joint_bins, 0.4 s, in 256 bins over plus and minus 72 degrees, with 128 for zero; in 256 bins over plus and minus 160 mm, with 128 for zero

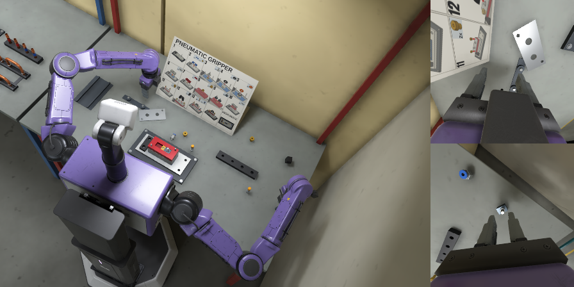R joints 128 115 64 107 31 130 -2, 322 -583 76, 0 0 -100, -78 -62 0, 28. L joints 116 29 54 86 -40 -85 -26, 560 159 83, 0 0 -100, -99 10 0, 66. Torso joints 690. Base. Camera -320 -342 1547, 46 8 -88, 40 -91 13

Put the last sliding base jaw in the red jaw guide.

131 130 121 127 129 121 131 75 128 128 128 128 128 128 128 178 128 128 128 128
